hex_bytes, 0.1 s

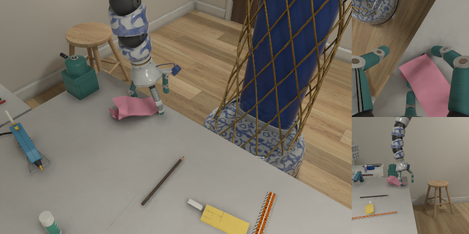R -60 595 693, 20 98 8, -61 19 -77, 83, tips 0 -51 147, 44 25 147, -40 25 146. Camera 618, 0 69 72, 100 -1 0

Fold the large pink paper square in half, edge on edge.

8038018057F87E780857C8008008008008008007F0805801
